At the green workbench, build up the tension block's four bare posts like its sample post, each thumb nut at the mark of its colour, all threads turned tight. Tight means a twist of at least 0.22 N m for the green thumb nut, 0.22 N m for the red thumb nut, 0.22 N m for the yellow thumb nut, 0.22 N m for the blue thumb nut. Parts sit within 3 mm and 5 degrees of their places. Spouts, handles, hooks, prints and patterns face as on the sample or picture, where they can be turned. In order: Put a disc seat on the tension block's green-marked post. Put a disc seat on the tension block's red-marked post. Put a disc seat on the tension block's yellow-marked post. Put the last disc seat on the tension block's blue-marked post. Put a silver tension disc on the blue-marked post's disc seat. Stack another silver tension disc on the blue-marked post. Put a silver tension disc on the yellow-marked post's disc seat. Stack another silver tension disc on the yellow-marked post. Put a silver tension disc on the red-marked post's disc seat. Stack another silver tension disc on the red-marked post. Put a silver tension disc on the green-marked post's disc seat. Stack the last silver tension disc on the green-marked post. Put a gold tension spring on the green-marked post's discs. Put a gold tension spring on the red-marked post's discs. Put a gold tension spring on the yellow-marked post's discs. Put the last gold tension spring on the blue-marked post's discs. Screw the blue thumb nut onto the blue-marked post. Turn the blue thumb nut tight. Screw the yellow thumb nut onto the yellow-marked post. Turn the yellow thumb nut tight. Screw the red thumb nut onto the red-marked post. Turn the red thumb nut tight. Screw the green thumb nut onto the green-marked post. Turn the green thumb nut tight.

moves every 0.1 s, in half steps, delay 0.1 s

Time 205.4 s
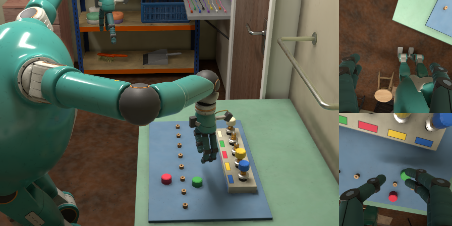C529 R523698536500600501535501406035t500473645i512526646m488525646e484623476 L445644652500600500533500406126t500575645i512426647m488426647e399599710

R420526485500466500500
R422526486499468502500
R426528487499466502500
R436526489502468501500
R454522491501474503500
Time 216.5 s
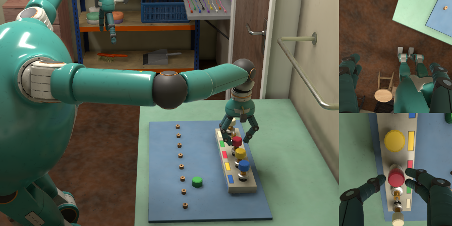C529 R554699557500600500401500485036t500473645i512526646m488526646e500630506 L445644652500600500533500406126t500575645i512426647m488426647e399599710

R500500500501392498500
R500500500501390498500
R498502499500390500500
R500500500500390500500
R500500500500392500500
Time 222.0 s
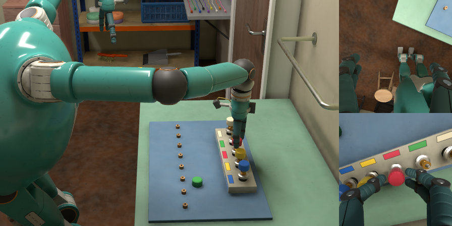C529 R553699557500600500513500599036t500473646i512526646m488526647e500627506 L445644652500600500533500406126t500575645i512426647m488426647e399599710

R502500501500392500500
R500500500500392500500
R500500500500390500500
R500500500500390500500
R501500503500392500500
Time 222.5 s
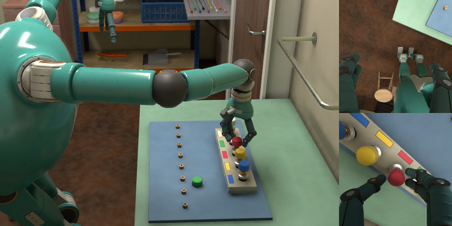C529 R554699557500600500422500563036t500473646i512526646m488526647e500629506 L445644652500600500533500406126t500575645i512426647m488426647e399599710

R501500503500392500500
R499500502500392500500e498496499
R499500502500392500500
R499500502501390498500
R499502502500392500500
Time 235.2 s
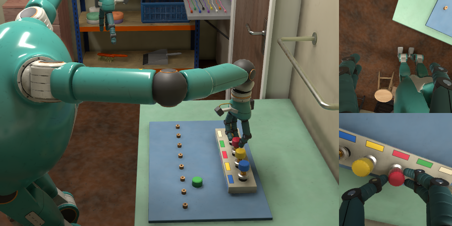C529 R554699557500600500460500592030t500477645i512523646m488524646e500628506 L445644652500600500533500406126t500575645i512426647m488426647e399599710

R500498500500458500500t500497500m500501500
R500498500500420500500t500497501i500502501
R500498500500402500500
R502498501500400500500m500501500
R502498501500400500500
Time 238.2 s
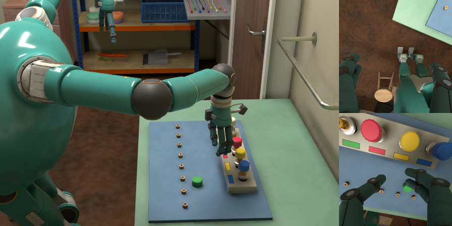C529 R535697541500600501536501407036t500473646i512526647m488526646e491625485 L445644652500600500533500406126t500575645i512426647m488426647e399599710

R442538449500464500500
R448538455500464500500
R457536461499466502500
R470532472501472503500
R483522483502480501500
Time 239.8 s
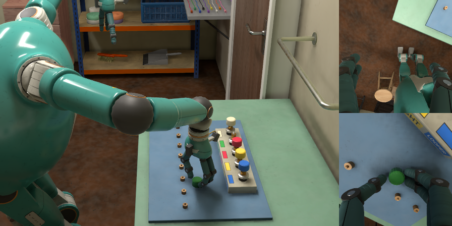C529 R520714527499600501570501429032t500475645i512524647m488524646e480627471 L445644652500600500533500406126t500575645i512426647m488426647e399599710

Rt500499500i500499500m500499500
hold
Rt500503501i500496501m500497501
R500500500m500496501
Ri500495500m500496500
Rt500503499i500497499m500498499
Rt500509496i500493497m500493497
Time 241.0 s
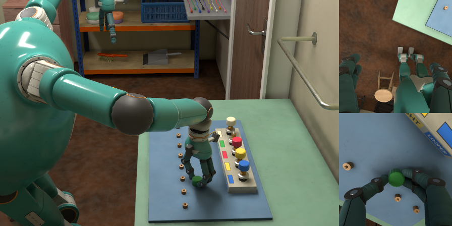C529 R520714527499600501570501429022t500480645i512519646m488520646e480627471 L445644652500600500533500406126t500575645i512426647m488426647e399599710

R518466526500480500500
R527460538500470500500e523492525
R534460547500466500500e531494537
R538464553500466500500
R539466557500464500500
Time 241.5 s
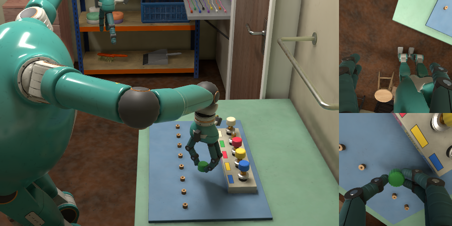C529 R525704535499600501583501445022t500480645i512519647m488520646e484625476 L445644652500600500533500406126t500575645i512426647m488426647e399599710

R539468557500464500500
R539468557500466500500
R539472555498466499500
R540474558499464497500
R542476558501464498500
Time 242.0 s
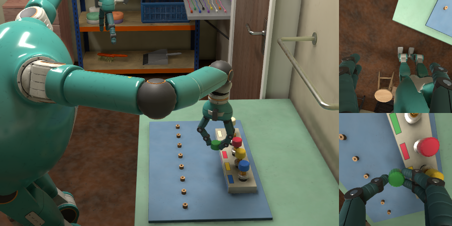C529 R536695550499600500597501475022t500480645i512519647m488520646e494627490 L445644652500600500533500406126t500575645i512426647m488426647e399599710

R542480558500466500500
R542484560500466500500
R540490558500464500500
R538498553500464500500
R530508541501468498500
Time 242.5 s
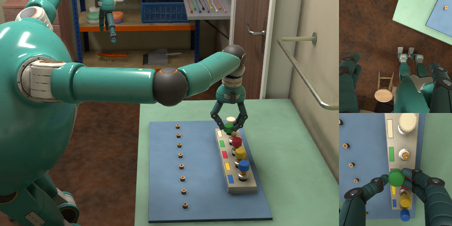C529 R548691567499600500600501509022t500480645i512519647m488520646e501628509 L445644652500600500533500406126t500575645i512426647m488426647e399599710

R517518523501476498500
R508520512501486498500
R505518504
R502512501500498500500
hold
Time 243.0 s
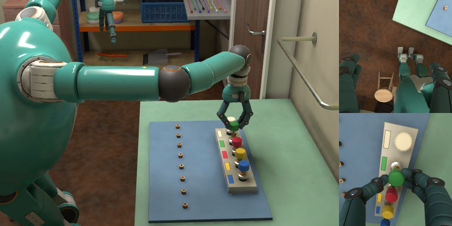C529 R553694573500600501596500527022t500480645i512519647m488520646e502631518 L445644652500600500533500406126t500575645i512426647m488426647e399599710

hold
hold
R498502499
R500506500
R500510500
R500514500
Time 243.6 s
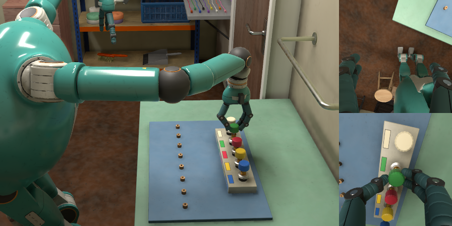C529 R552696573500600501596500528022t500480645i512519647m488520646e502632518 L445644652500600500533500406126t500575645i512426647m488426647e399599710

R500512500
R500510500500508500500
R500506500500546500500i500486494
R500502500500588500500
R500502500500606500500
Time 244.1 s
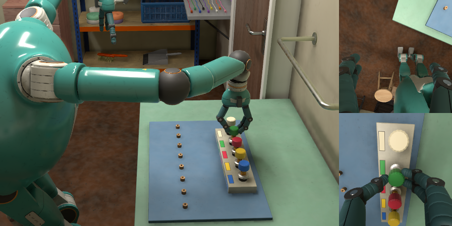C529 R552698573500600501600500504022t500480645i512519646m488520646e502633518 L445644652500600500533500406126t500575645i512426647m488426647e399599710

R500502500500610500500e500492500
R500500500500612500500
R500500500499610502500
R501500498499610502500
R501500498500610500500
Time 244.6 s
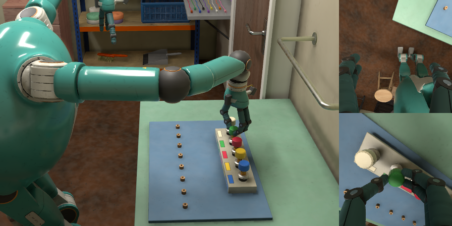C529 R553698573500600501555501416022t500480645i512519646m488519646e502632519 L445644652500600500533500406126t500575645i512426647m488426647e399599710

R501502498500610500500
R501502498500610500500
R501500498500612500500
R501500498500610500500
R501502498500610500500
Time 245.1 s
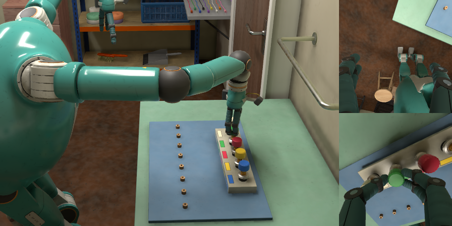C529 R553698573500600501456501410022t500480645i512519646m488519646e502632519 L445644652500600500533500406126t500575645i512426647m488426647e399599710

R499500497500610500500e502492501
R499500497500612500500
R499502497500612500500
R498500499500610500500
R498500499500610500500
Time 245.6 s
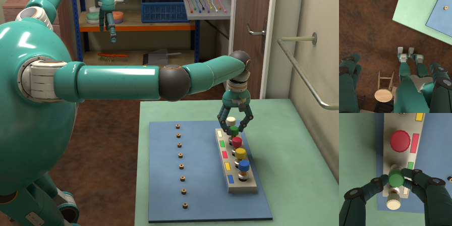C529 R553698573501600501400501493022t500480645i512518646m488519646e502630518 L445644652500600500533500406126t500575645i512426647m488426647e399599710

R498502499499610502500
R498502499500610500500
R498500499500612500500
R498500499500610500500i500488496e499492502
R498502499500612500500
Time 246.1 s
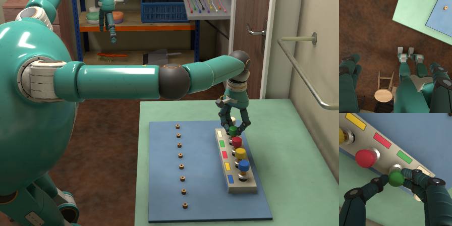C529 R553698573501600500443500582022t500480645i512518646m488519646e502630519 L445644652500600500533500406126t500575645i512426647m488426647e399599710

R498502499502610501500
R500500500502610501500
R500500500500604500500
R500500500500564500500
R500500500500522500500
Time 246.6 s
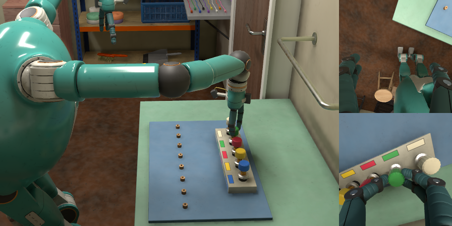C529 R553698573500600500536500593022t500480645i512519646m488519646e502629519 L445644652500600500533500406126t500575645i512426647m488426647e399599710

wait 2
Rt500509497i500493498m500494498
Rt500501500i500499500m500499500
Rt500498500i500501500m500501500
R500502500t500497500i500503500m500503500
Rt500496500i500504500m500504500
Rt500496500i500505500m500505500
hold
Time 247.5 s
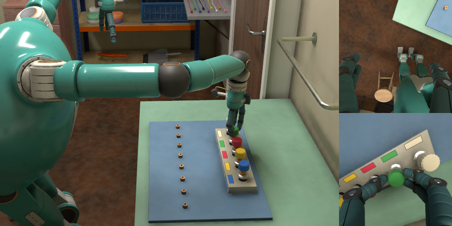C529 R553699573500600500540500592029t500476645i512522646m488522646e502629519 L445644652500600500533500406126t500575645i512426647m488426647e399599710

Rt500498500
hold
hold
R500500500500476500500
R500500500500432500500
R503500499500402500500
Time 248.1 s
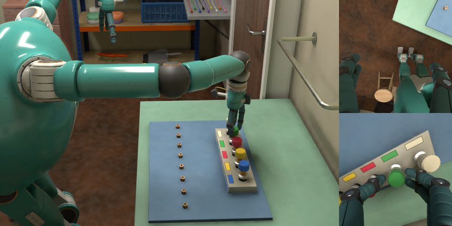C529 R553699573500600500533500594036t500473646i512526647m488526647e502629519 L445644652500600500533500406126t500575645i512426647m488426647e399599710

R503500499500394500500
R502500501500392500500
R500500500500390500500
R500500500500390500500
R500500500500390500500
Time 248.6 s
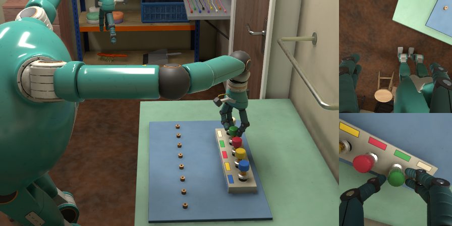C529 R553699573500600500441500580036t500473646i512526647m488526647e502630519 L445644652500600500533500406126t500575645i512426647m488426647e399599710

R501500503500392500500
R501500503500392500500e501496503
R499500502500390500500
R500498500500390500500
R500498500501392498500
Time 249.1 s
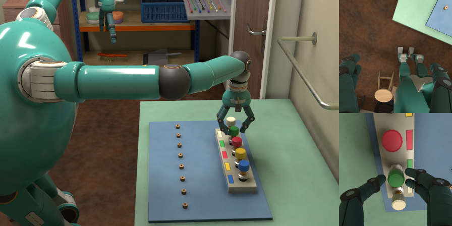C529 R553699573500600501401500490036t500473646i512526647m488526647e502630519 L445644652499600500533500406126t500575645i512426647m488426647e399599710

R500502500501392498500
R499500502500390500500
R499500502500390500500
R497500501500392500500
R498500499500392500500
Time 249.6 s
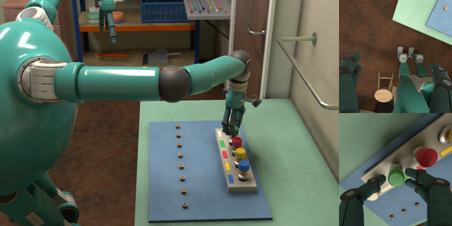C529 R553698574500600501457501410036t500473646i512526647m488526647e502631519 L445644652500600500533500406126t500575645i512426647m488426647e399599710

R498500499500392500500
R498500499500390500500
R498500499500390500500
R498500499500390500500
R500500500500392500500
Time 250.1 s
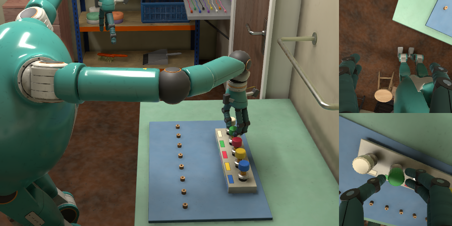C529 R552698573500600501555501417036t500473646i512526647m488526647e502632518 L445644652500600500533500406126t500575645i512426647m488426647e399599710

R501500498500392500500
R501500498500390500500
R501500498500392500500e498494499
R500500500500392500500t500502500i500499500m500498500
R500498500500390500500t500507498i500495499m500495499
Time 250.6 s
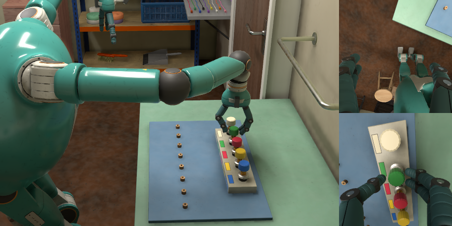C529 R552698573499600500600501504036t500473646i512526647m488526647e502633518 L445644652500600500533500406126t500575645i512426647m488426647e399599710

R501502498500416500500t500505500i500495500m500495500
R500500500t500504500m500495500
R500498500500520500500t500503501i500496501m500496501
R499498502500570500500t500504500i500501500m500499500
R499500502500600500500t500505498i500496498m500496498
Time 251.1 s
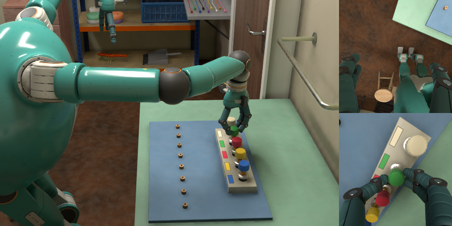C529 R552698573500600500586500551026t500478645i512522647m488522647e502633518 L445644652500600500533500406126t500575645i512426647m488426647e399599710

R499500502500608500500t500511495i500491496m500491496
R502500501500608500500t500516493i500486495m500486495
R502500501500608500500i500487496m500487496
R502498501501610498500
R502498501501610498500
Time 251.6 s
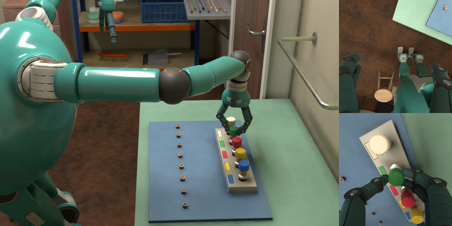C529 R552698573499600500590501457023t500480645i512520646m488520646e502633519 L445644652500600500533500406126t500575645i512426647m488426647e399599710

R502498501500608500500
R502498501500608500500t500516494e499490502
R502500501500610500500
R503500499500610500500
R503500499500610500500
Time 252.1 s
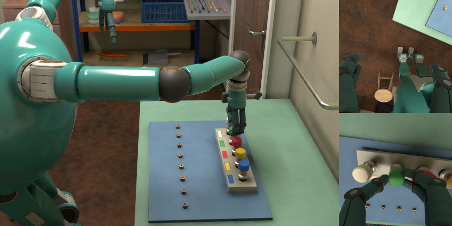C529 R553698574500600501510501401023t500480645i512520646m488520646e502631519 L445644652500600500533500406126t500575645i512426647m488426647e399599710

R501500498500610500500
R501498498500608500500
R501500498500608500500
R501500498500610500500
R501498498500610500500
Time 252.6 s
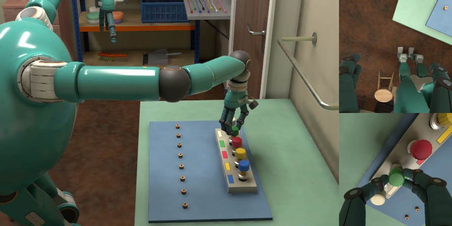C529 R553698573501600501420501440023t500480645i512520646m488520646e502631519 L445644652500600500533500406126t500575645i512426647m488426647e399599710

R501498498500608500500
R499500497500608500500e500490500
R499500497500610500500
R499498497500608500500
R499498497500610500500
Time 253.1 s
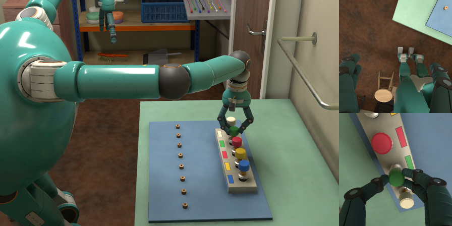C529 R553699573501600500407501537023t500480645i512520646m488520646e502630519 L445644652500600500533500406126t500575645i512426647m488426647e399599710

R499500497500610500500
R498500499500610500500
R498498499500608500500
R498498499502608501500t500508497i500494498m500494498
R498500499502608501500t500501500i500499500m500499500
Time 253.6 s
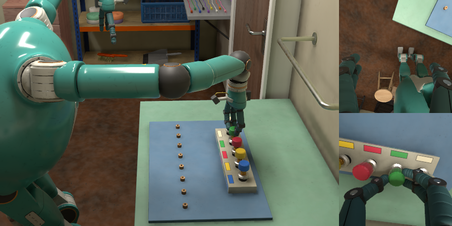C529 R553699573500600500483501599023t500480645i512520646m488520646e502629519 L445644652500600500533500406126t500575645i512426647m488426647e399599710

R497500501500586500500t500499500i500501500m500501500
R499498502500542500500t500497500i500503500m500503500
R500500500t500496500i500504500m500504500
R500500500500500500500
Rt500497500i500502500
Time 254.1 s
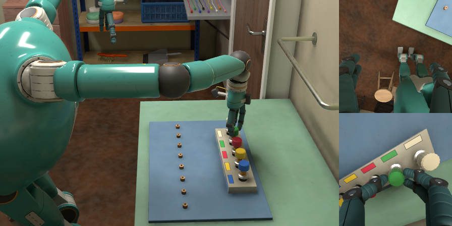C529 R553698573500600500541500591029t500477645i512523646m488523646e502629519 L445644652500600500533500406126t500575645i512426647m488426647e399599710

R500500500500476500500
R500500500500432500500t500498500i500501500m500501500
R502500501500400500500
R502500501500392500500m500501500
R501500498500390500500
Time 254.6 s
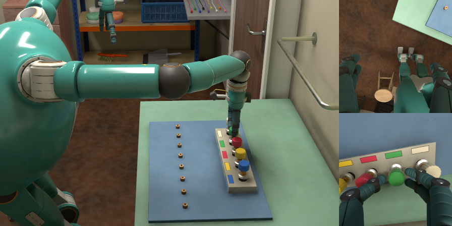C529 R553698573500600500499500600035t500473645i512525646m488525646e502629519 L445644652500600500533500406126t500575645i512426647m488426647e399599710

R500500500500392500500e500496500
R502500501500392500500
R502500501500390500500
R500502500500390500500
R499500502500390500500
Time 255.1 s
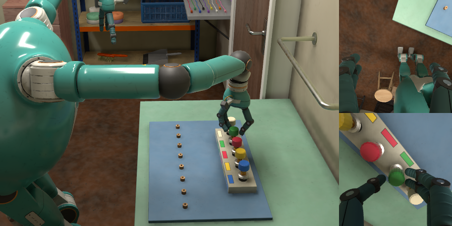C529 R553698573500600500414500551036t500473645i512526646m488526646e502630519 L445644652500600500533500406126t500575645i512426647m488426647e399599710

R499500502500390500500
R499500502501390498500
R499500502501390498500
R500498500500390500500
R499500502500390500500
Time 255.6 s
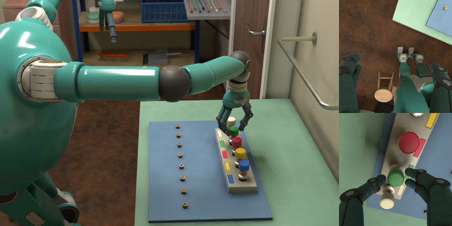C529 R553699573501600501412501452036t500473645i512526646m488526646e502631518 L445644652500600500533500406126t500575645i512426647m488426647e399599710

R499502502500392500500
R499500502500392500500
R498500499500390500500
R498500499500390500500
R498500499500392500500
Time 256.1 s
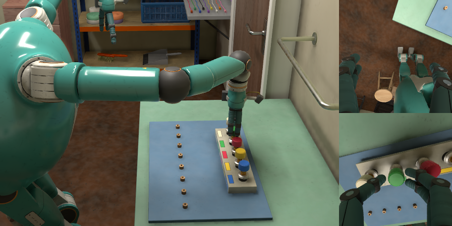C529 R553698574500600501496501400036t500473645i512526646m488526646e502632519 L445644652500600500533500406126t500575645i512426647m488426647e399599710

R500500500500392500500
R498500499500390500500
R498500499500390500500e500494500
R498500499500390500500
R501498498500390500500
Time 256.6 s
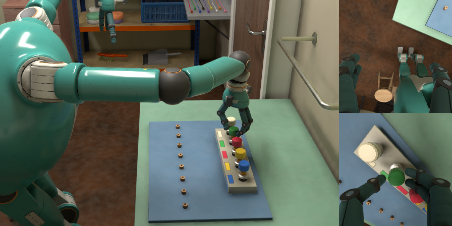C529 R552699573499600500584501445036t500473645i512526646m488526646e502632519 L445644652500600500533500406126t500575645i512426647m488426647e399599710

R501500498500390500500
R501500498500390500500t500502500i500499500m500499500
R501500498500392500500t500507498i500495499m500494499
R500500500500418500500t500504500i500496500m500495500
R500500500t500504500i500496500m500496500
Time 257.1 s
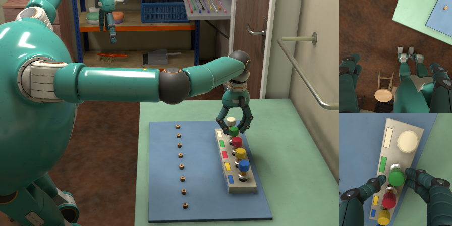C529 R552698573500600500590500543032t500475645i512525646m488525646e502633518 L445644652500600500533500406126t500575645i512426647m488426647e399599710

R500500500500518500500t500502501i500496500m500500501
R499500502500570500500t500503500i500499500m500501500
R499500502500600500500i500498499m500497499
R499500502502608501500t500509497i500493498m500492498
R501500503502610501500t500515494i500488496m500487496
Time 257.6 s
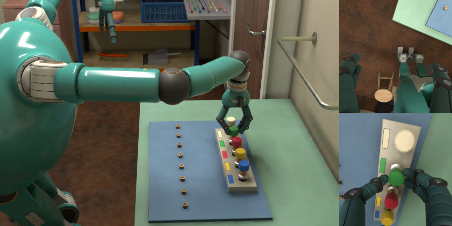C529 R552698573500600500599500517027t500479645i512522646m488522647e502633518 L445644652500600500533500406126t500575645i512426647m488426647e399599710

R502500501500608500500t500515494i500487496m500487496
R502500501500608500500t500513495i500490497m500490497
R502500501500610500500t500515494i500489496m500489496e500490500
R502500501500610500500i500489497
R502500501498608499500
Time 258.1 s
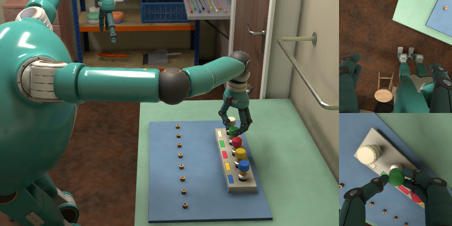C529 R552699573500600501566501424023t500480645i512520646m488520646e502632518 L445644652500600500533500406126t500575645i512426647m488426647e399599710

R502500501500610500500m500489497
R503500499500610500500
R501500498500610500500
R501500498500608500500
R501500498500608500500
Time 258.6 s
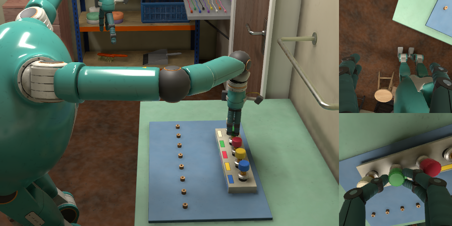C529 R553699574500600501469501405023t500480645i512520646m488520646e502631519 L445644652500600500533500406126t500575645i512426647m488426647e399599710

R501500498500610500500t500512495i500491497m500491497
R501500498500610500500t500511496i500493498m500493498
R501500498500610500500t500512495i500491497m500491497
R501500498500608500500t500514495i500490497m500490497
R499500497500608500500t500515494
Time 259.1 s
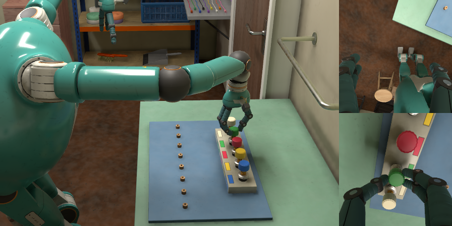C529 R553699573501600500403501477023t500480645i512520646m488520646e502631519 L445644652500600500533500406126t500575645i512426647m488426647e399599710

R499500497500608500500i500489496e499490502
R499500497500608500500
R498500499500608500500
R498500499500610500500
R498500499500610500500
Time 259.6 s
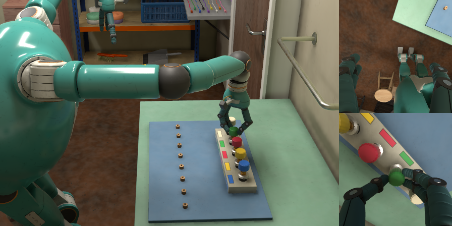C529 R553699573501600500429501571023t500480645i512520646m488520646e502630519 L445644652500600500533500406126t500575645i512426647m488426647e399599710

R498500499500608500500
R498500499500608500500t500508497i500495498m500494498
R498500499500608500500t500499500i500499500m500499500
R498500499500584500500t500498500i500501500m500501500
R500500500500542500500t500497500i500502500m500503500
